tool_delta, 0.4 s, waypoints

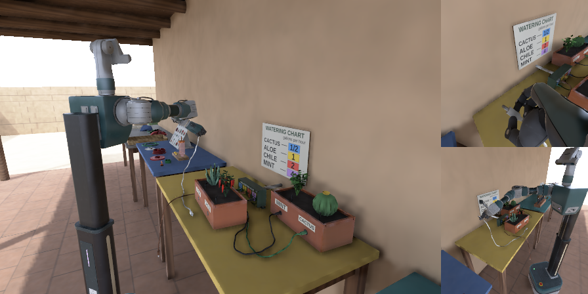R -137 303 1700, 31 73 61, 86 6 -51, 1, tips 19 34 106, 19 57 107, 6 45 63, -10 43 56, -22 42 51. Base. Camera 626, 0 23 97, 100 1 0

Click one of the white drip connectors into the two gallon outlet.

R492592544489496515499t501515492i502487492r500500500l500500500 B500500500
